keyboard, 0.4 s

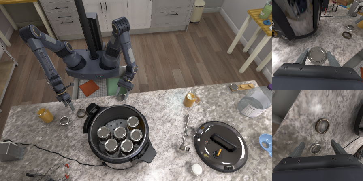R -490 1087 603, 21 90 -39, 73 -41 -55, 92. L -118 1070 679, -38 60 -71, -88 0 47, 64. Base. Camera 1168, 0 82 57, 100 1 0

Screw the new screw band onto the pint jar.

R> d6 f6 s16 k3 q38 j17 L> d1 x2
